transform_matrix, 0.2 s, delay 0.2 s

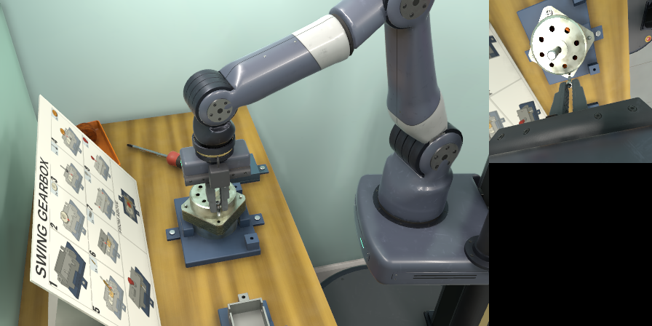R 476 184 124, -1 -1 -100, -98 -22 1, 9. Base. Camera 417 885 791, 1 -77 -63, -100 0 -1
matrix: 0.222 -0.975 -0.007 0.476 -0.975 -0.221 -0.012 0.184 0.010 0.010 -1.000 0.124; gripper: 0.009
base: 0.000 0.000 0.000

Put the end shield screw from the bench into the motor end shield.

matrix: 0.222 -0.975 -0.007 0.476 -0.975 -0.222 -0.012 0.184 0.010 0.009 -1.000 0.114; gripper: 0.000
